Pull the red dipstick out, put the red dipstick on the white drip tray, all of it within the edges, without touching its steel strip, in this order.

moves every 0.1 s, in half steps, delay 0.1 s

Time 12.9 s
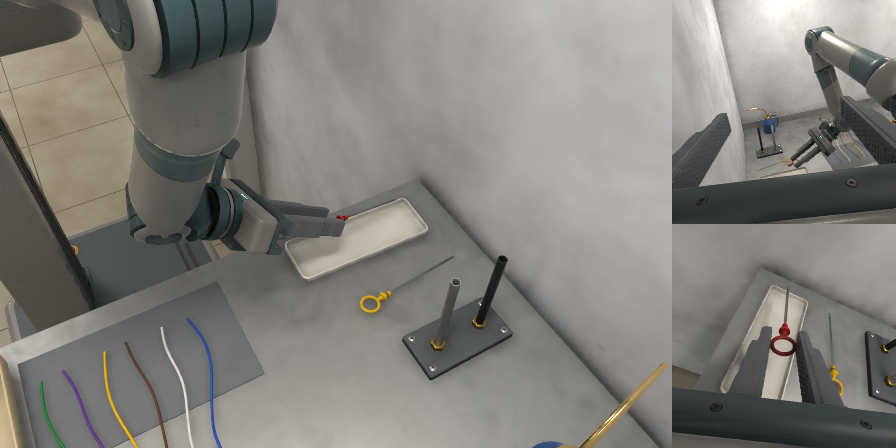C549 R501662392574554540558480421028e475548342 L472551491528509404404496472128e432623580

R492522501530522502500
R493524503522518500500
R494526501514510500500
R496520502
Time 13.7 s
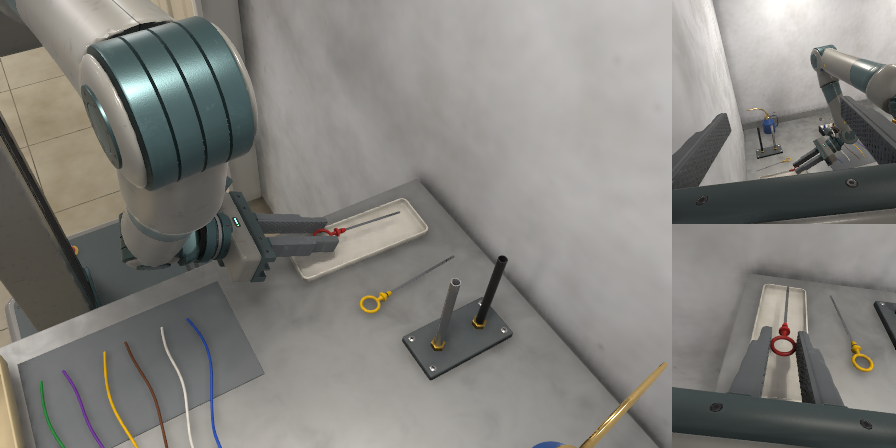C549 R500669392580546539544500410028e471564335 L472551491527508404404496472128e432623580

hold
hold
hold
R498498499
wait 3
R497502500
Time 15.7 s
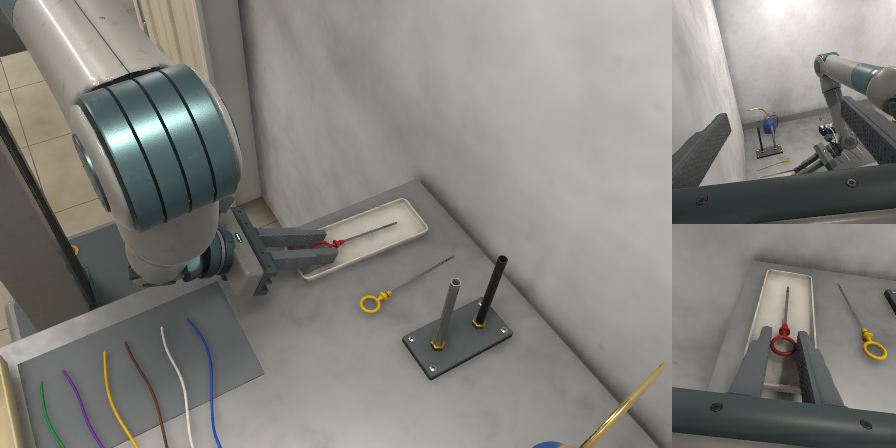C549 R500677392579545541546500411028e468571332 L472551491527508404404496472128e432623580

hold
R499498502500500500511
hold
hold
hold
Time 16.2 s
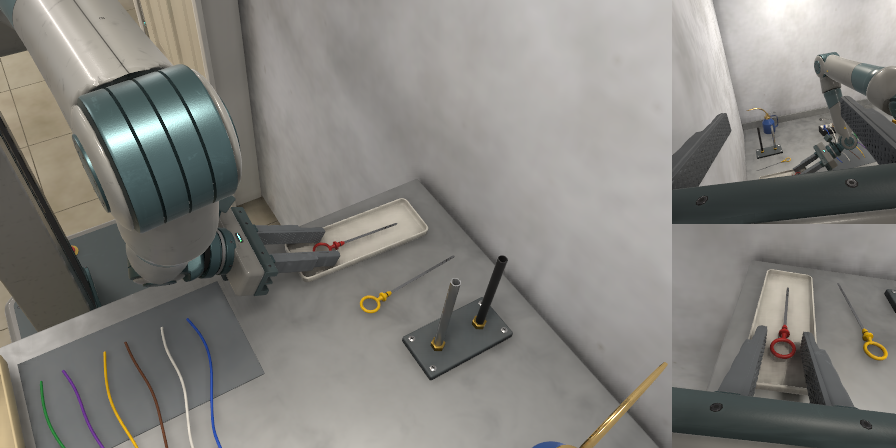C549 R500677392579545541546500411039e468572332 L472551491527508404404496472128e432623580

R497494500
R497486500
R496474499
R496458499
R494442498500500500516
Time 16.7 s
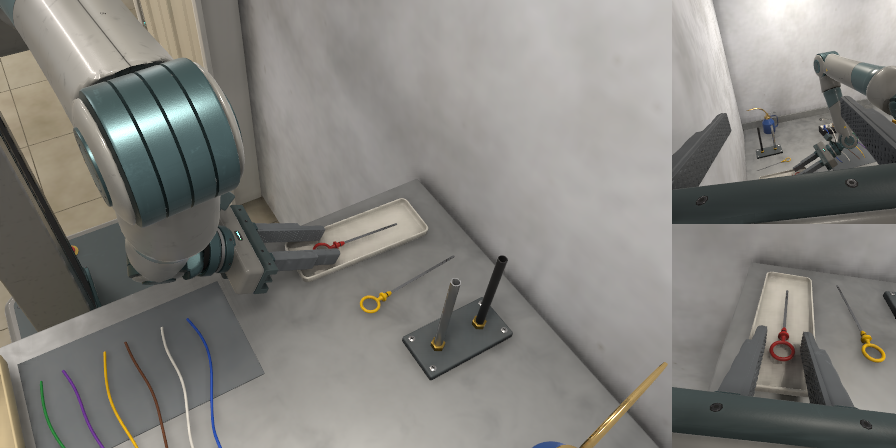C549 R500674392579545541546500411039e470568333 L472551491527508404404496472128e432623580

R490426498
R486420495501500498524
R485422494
R486436495
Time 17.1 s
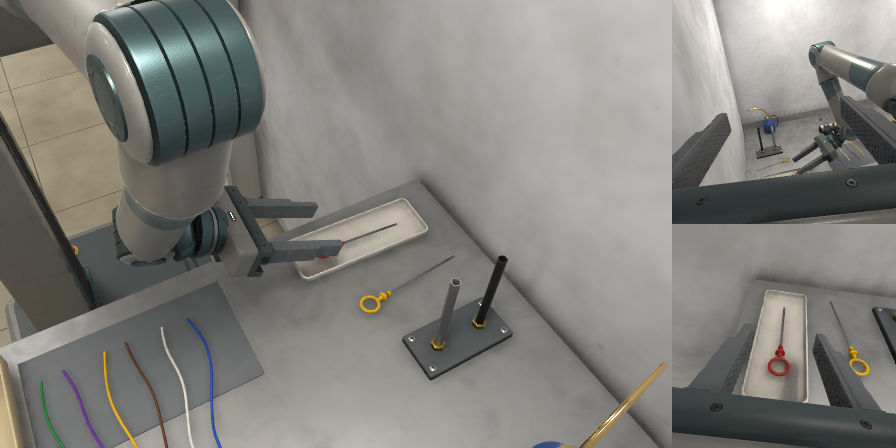C549 R498664391579545541546500411078e473558337 L472551491527508404404496472128e432623580

R486454495500500500503
R491470496
R494484498
hold
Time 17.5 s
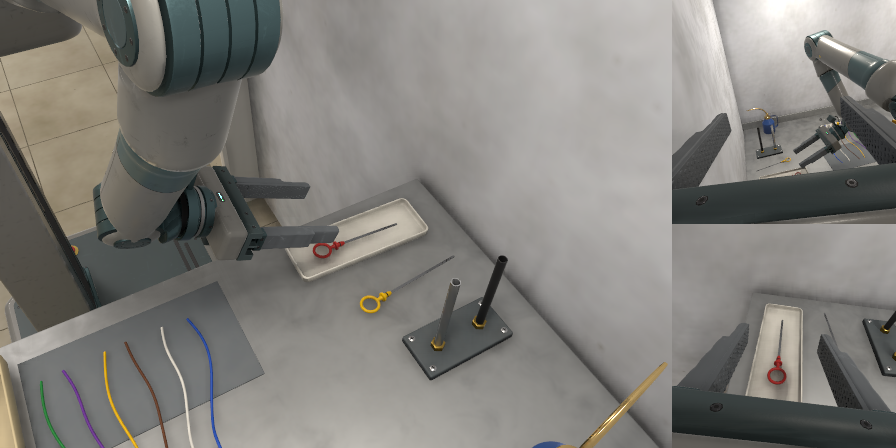C549 R497655391579545541546500411080e476549342 L472551491527508404404496472128e432623580

hold
hold
hold
hold
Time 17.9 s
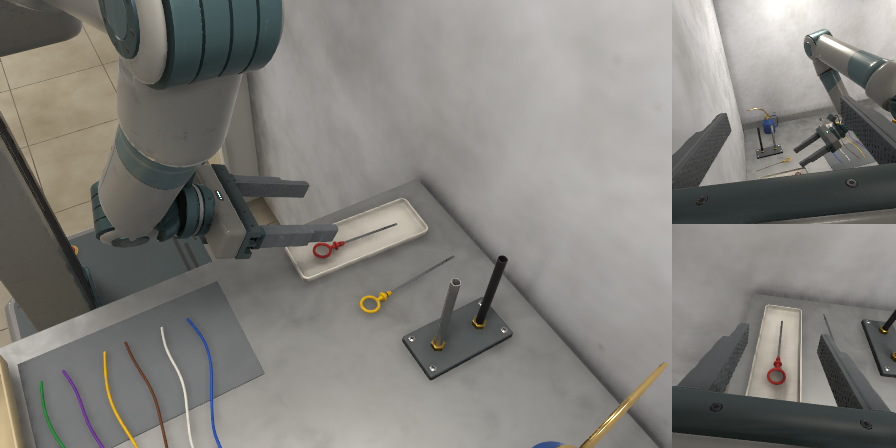C549 R496654390579545541546500411080e476549342 L472551491527508404404496472128e432623580

hold
hold
hold
hold
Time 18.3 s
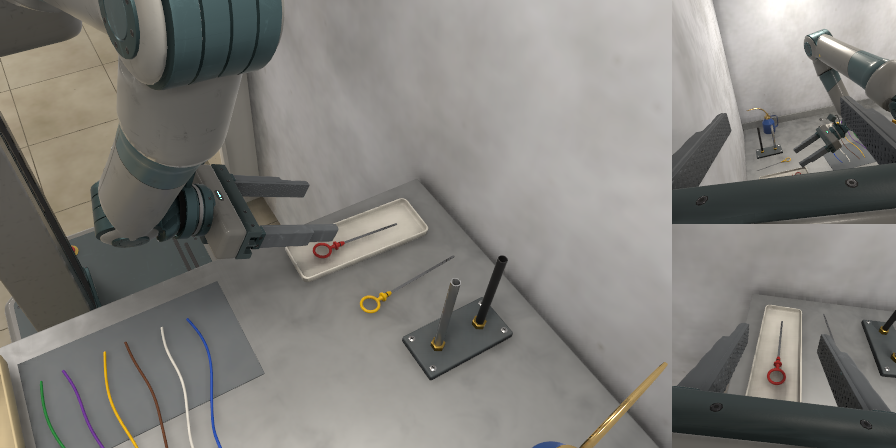C549 R496654390579545541546500411080e476549342 L472551491527508404404496472128e432623580

done
